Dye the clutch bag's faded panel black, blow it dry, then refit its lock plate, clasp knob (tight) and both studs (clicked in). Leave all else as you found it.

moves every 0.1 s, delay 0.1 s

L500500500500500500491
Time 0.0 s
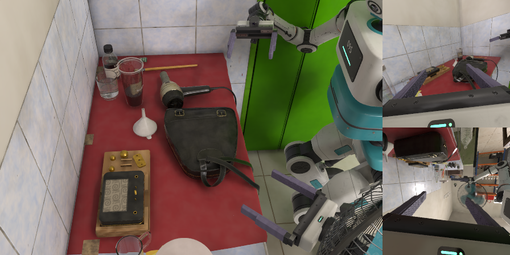C546 R551686512477507403596484476128e627724594 L545698386424507564564500577128e653725380

L499505505500501499500
L496514513500502498482
L492527527500503497500
L488539542499505496492
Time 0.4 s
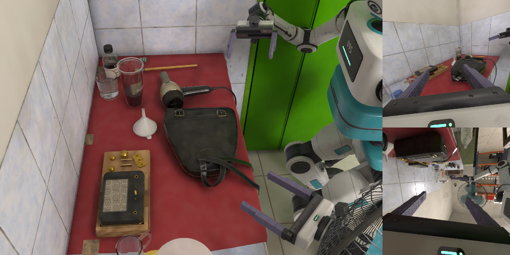C546 R551686512477507403596484476128e627724594 L543702390425509566566499575110e653726381

L484539554496506497500
L480532563491507500491
L476513565486507507500
L472491563483506514491
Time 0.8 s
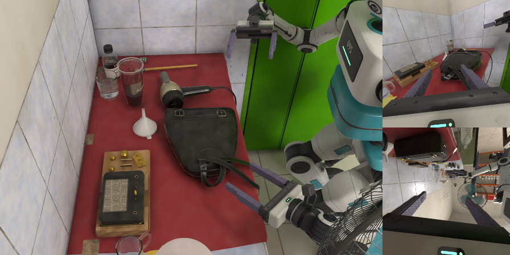C546 R551686512477507403596484476128e627724594 L536717415432516571573505568093e651730387

L473471562483505518500
L478458561486505520491e462503506
L482457563487505520500e459502510
L483464566486505519491e456500512
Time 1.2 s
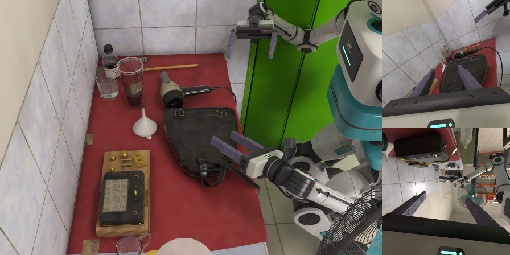C546 R551686512477507403596484476128e627724594 L525704443434514573572539557075e637732389

L484468567485503517500e453498517
L485467565484501517492e450496524
L487464563483500517500e447493530
L490464562482498516491
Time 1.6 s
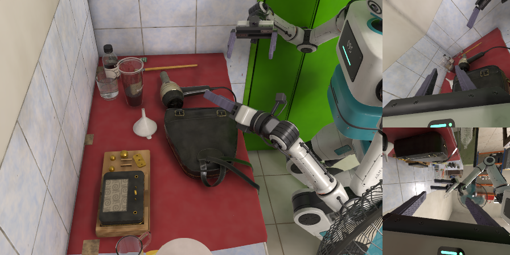C546 R551686512477507403596485476128e627723594 L518690472433514573560569542058e617731397

L494471561479497515500
L499481560476497514491
L502489549478497512500
L503493532484498509500
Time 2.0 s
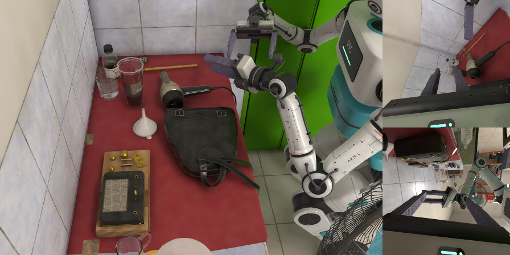C546 R551686512477507403596484476128e627724594 L517679499427521565541590517040e595725414

L502496516491499505500
hold
hold
L500500500
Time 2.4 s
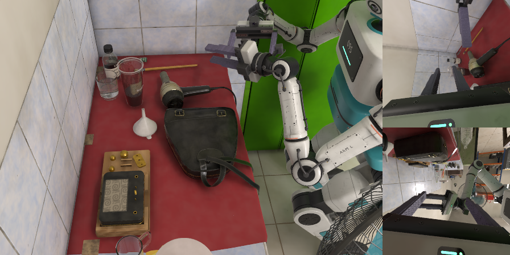C546 R551686512477507403596484476128e627723594 L517678505424523561535594507040e589721421

hold
hold
hold
L500501501
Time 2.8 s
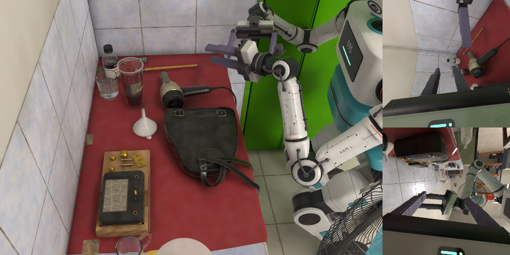C546 R551686512477507403596484476128e627724594 L517678505424523561535593507040e589721421

hold
L500500500
hold
hold
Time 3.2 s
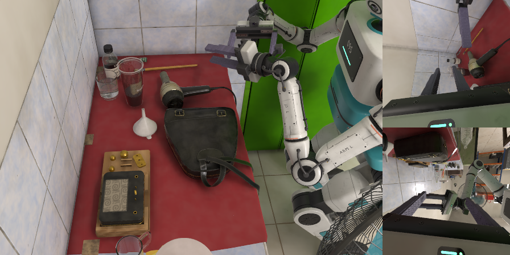C546 R551686512477507403596484476128e627724594 L517678505424523561535593507040e589721422

R500496500e500496500 L500496500e499495498
R500490500e500491500 L500491500e499489498
R500485500e500485500 L500485500e500484499
R500480500e500480500 L500480500e499480500
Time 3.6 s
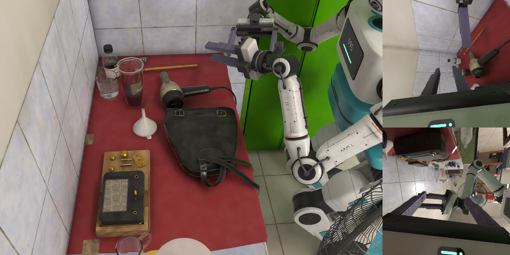C546 R551683512477507403596484476128e627722594 L517675505424523561535593507040e588719421

R500475500e498477501 L500475500e498477502
R500474500e498477501 L500474500e497476502
R500478500e499479501 L500477500e499478501
R500480500e500480500 L500480500e500480500
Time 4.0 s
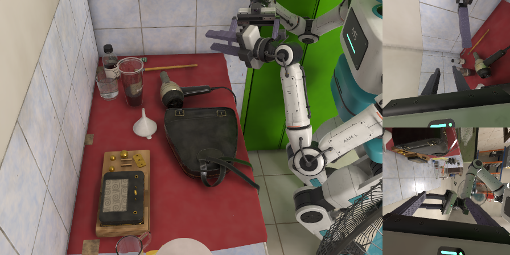C546 R551672512477507403596484476128e626712595 L517664505424523561535593507040e587709422

R500480500e500480500 L500480500e500480500
R500479500e500480500 L500480500e500480500
R500481500e501480500 L500481500e501481500
R500481500e501480500 L500481500e501481499
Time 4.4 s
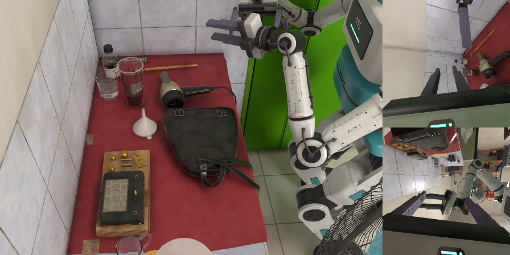C546 R551663512477507403596484476128e626703595 L517656505424523561535593507040e587700422

R500481500e501480500 L500481500e501480499
R500479500e500480500 L500479500e500479500
R500479500e500480500 L500479500e500479500
R500480500e500480500 L500480500e500480500
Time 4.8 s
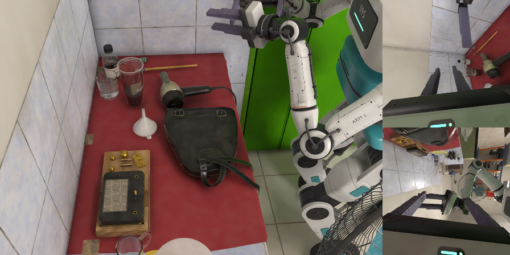C546 R551654512477507403596484476128e626694595 L517646505424523561535593507040e587691422

R500480500e500480500 L500481500e500480500
R500481500e500480500 L500481500e501481500
R500484500e502482499 L500484500e503482499
R500490500e504486498 L500489500e504487498
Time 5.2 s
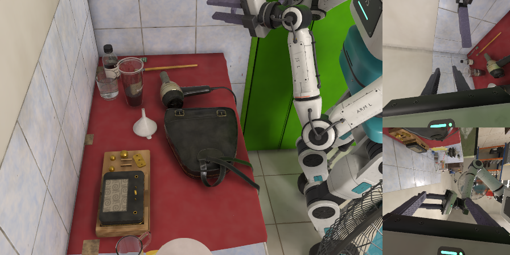C546 R551646512477507403596485476128e626685595 L517638505424523561535593507040e587682422

Le502494498
hold
L500500500
hold
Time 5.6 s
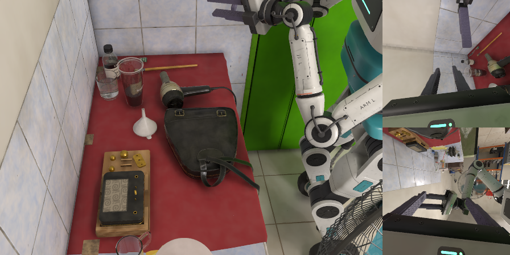C546 R551644512477507403596484476128e627682594 L517637505424524561535593507040e589679421

hold
hold
B500500505
B500500515
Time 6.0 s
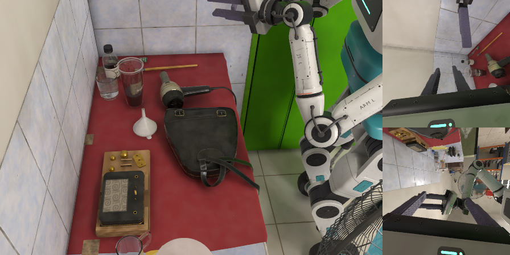C546 R551644512477507403596484477128e627682594 L517636505424523561535593507040e588679421

B500500526
L500500499 B500500536
R500499499 L500500499 B500500545
L500500499500499500500 B500500553
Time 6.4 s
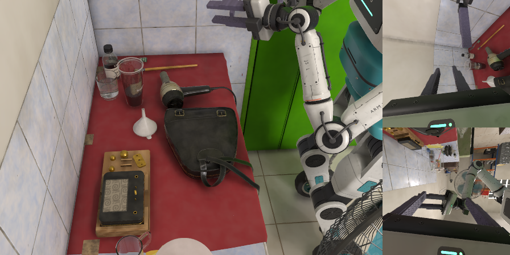C546 R550644503486507401598484485128e619682592 L516636492419523554534593510040e593679416

R500500499 L500500499 B500500561
B500500567
L500500499 B500500572
B500500576
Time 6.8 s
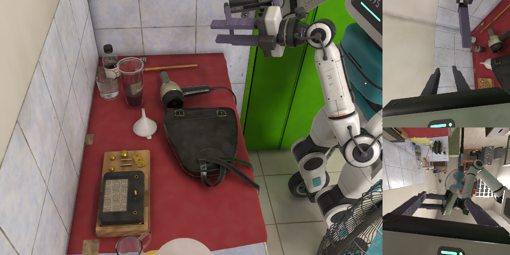C546 R549644481505507400599484504128e601682583 L518636465410523537531593517040e608679406

B500500578
B500500578
B500500578
B500500576
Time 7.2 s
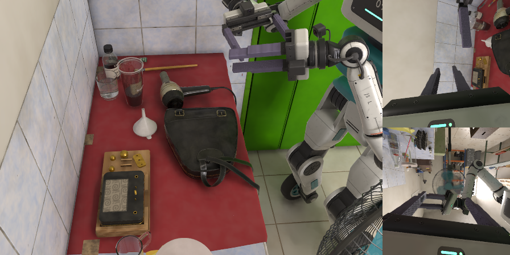C546 R553644455529507405595484528128e580682566 L528636432404523514526593524040e628679396

B500500572
B500500566
B500500560
B500500553
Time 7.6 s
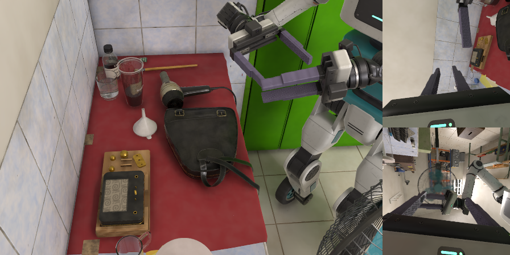C546 R563644434549507413587484547128e564682547 L543636405403523493521593529040e650679392

B500500545
B500500535
L499500501 B500500525
R499500501 B500500515
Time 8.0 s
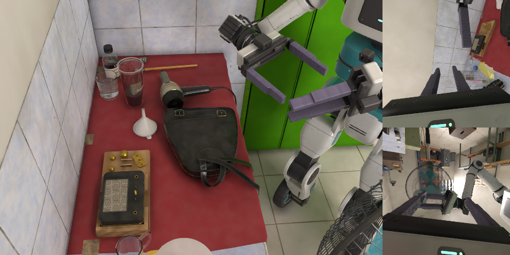C546 R571644422559507420580484558128e557682533 L554636391405523481517593531040e663679391

L499500501 B502500503
B512500489
L499500500 B526499476
R497501499 L497501499500501500500 B534499469
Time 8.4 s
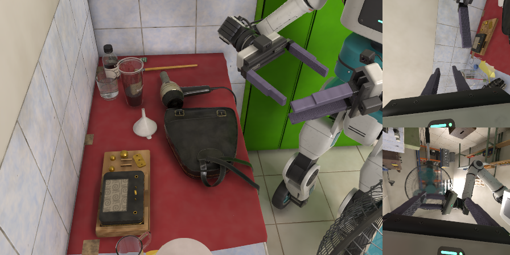C546 R568644421559507419581485557128e555682531 L552636390404523482517594531040e663679390

B530499473
L501499500500500500500 B516500485
R503498501 L503498501
B499500500
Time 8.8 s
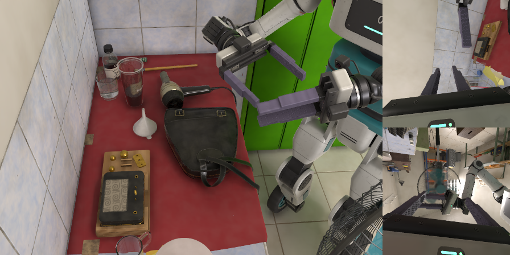C546 R555644419553507416584484552128e550682530 L537637389403524489519593530040e647679382

R501500500 B501500499
B503500497
B504500496
B505500495
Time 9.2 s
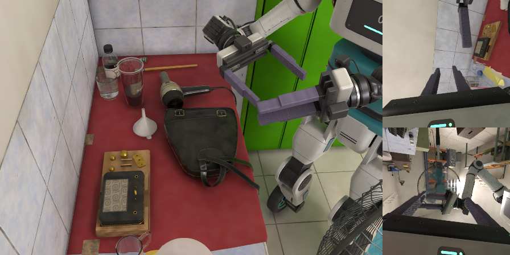C546 R555644419553507415584484551128e550682530 L536636390403523489519593530040e646679381

B507500494
B508500494
B508500493
B508500492
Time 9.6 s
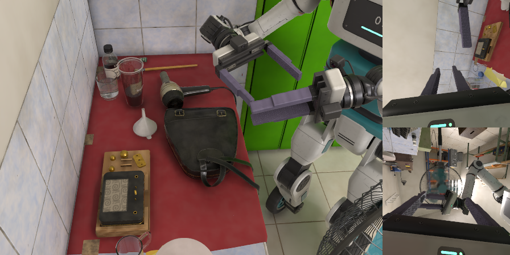C546 R552644419551507415585484550128e549682530 L533636390403523491520593530040e643679380

B509500492
B510500491
B510500491
B510500491
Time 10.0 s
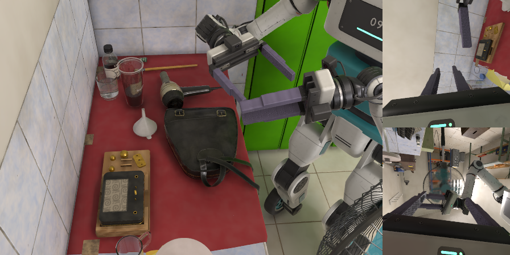C546 R547644419549507413587484548128e547682530 L527636390403523493520593529040e637679377

B510500490
B510500490
B511500490
B511500490
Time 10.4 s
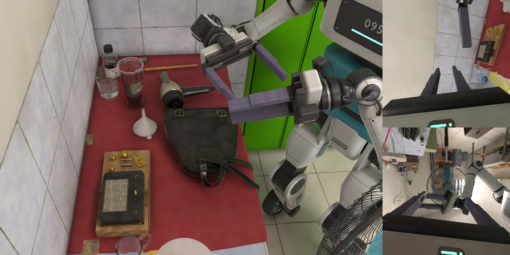C546 R542644419547507412588484545128e546682530 L521636391403523496521593528040e631679375

B510500491
B510500491
B510500491
B509499491
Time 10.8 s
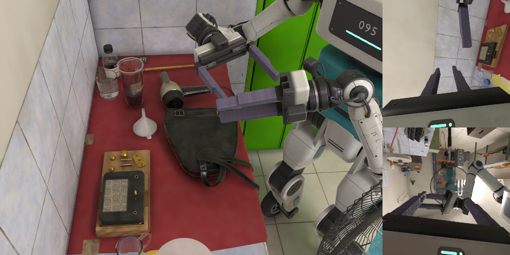C546 R537644419544507410589485543128e544682530 L516636392403523499522594528040e624679372

B508499492
B508500493
B507500494
B506500494
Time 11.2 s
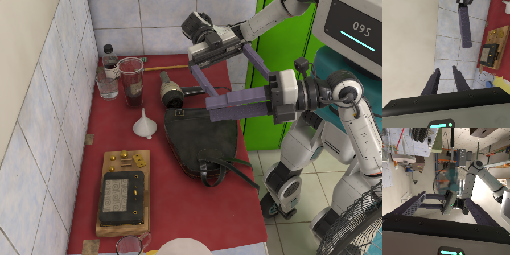C546 R533644419542507409590484540128e542682530 L511636393403523501523593527040e619679370

B506500495
B505500496
B504500496
hold
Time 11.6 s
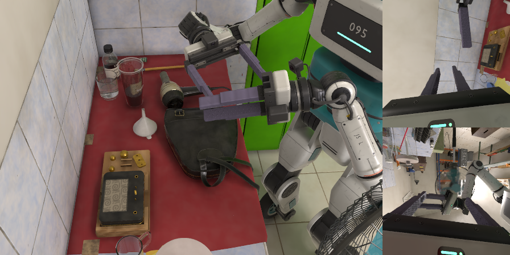C546 R530644419540507409591484539128e541682530 L507636393403523503523593527040e615679369

B501500499
hold
B501500499
hold
B501500499
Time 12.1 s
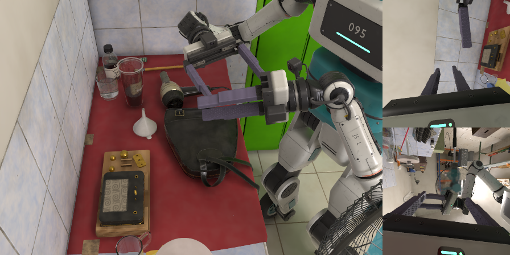C546 R530644419540507409591484539128e541682530 L507636393403523503523593527040e614679369

B502500498
B503500497
B503500497
B503500497
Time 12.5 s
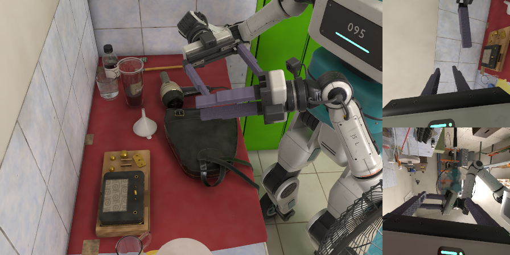C546 R529644420540507408591484538128e540682530 L506636394403523504523593527040e613679368

B504500497
B504500497
B504500496
B505500495
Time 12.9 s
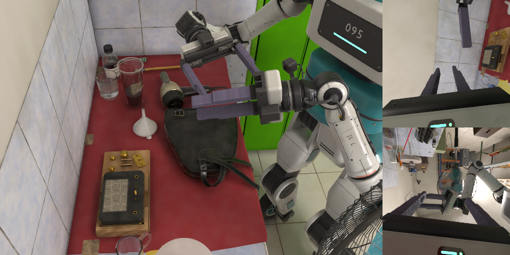C546 R527644420539507408591484537128e540682530 L504636394403523505524593526040e611679368

B505500495
B505500496
B505500496
B505500495
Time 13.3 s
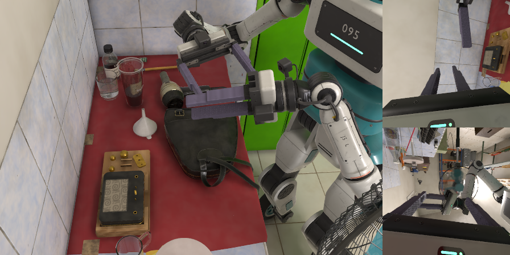C546 R524644420537507408592484536128e539682530 L501636394403523506524593526040e607679367

B505500495
B505500495
B505500495
B505500495
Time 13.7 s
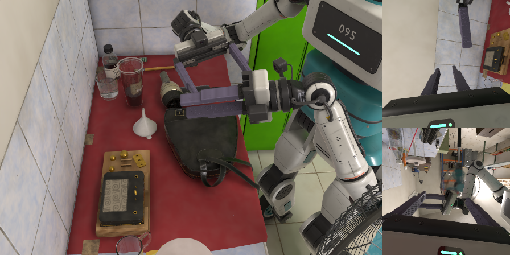C546 R522644420536507407593484535128e538682531 L498636395403523507524593526040e604679366

B505500496
B505500496
B504500496
B503500497
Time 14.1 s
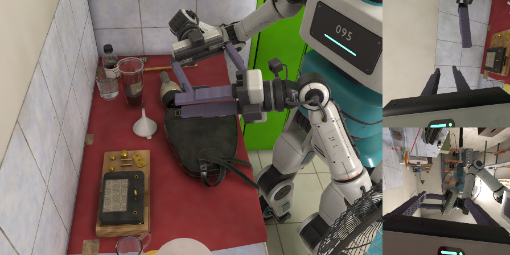C546 R520644421535507406593484533128e537682531 L495636396403523509525593525040e601679365

B503500497
B503500497
B503500498
hold
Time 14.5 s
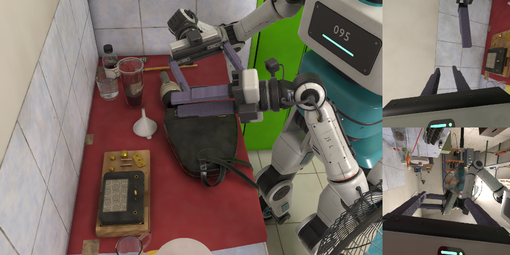C546 R518644421534507406593484532128e537682531 L493636396403523510525593525040e599679365

B501500499
hold
hold
hold
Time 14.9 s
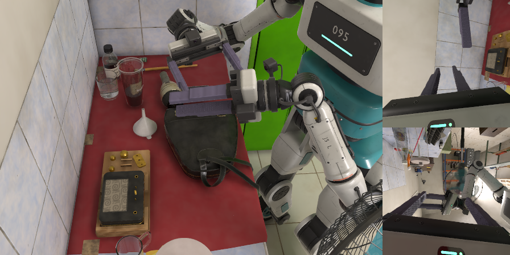C546 R517644421534507406593484532128e536682531 L493636397403523510525593525040e598679364

R495487500496502495500
R488471500491505489500
R478450504483507480500
R469432510477508472500
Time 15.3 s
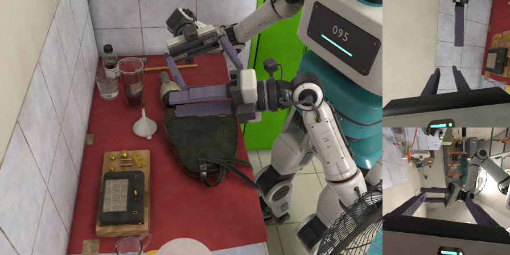C546 R514635421529494404593477530128e537683530 L493636396403523510525593525040e598679365

R463426520473507467500
R460427529471506466500e512515475
R456434537470504465500e512513474
R453442544470501464500e509510476
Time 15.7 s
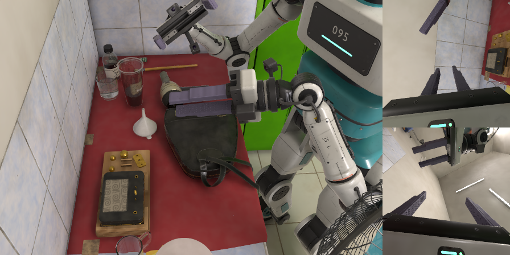C546 R497604431505448415576447537128e541688521 L493636396403523510525593525040e598679364

R449453551469498464500
R446465555469497464500
R443480554470496463500
R443494552471496464500
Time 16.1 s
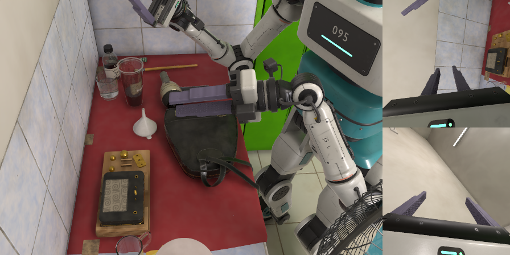C546 R475585453471422445541438566128e543691513 L493636396403523510525593525040e598679364

R444511545474497465500
R445525539478498466500
R449541539484502468500
R455553543489507470500
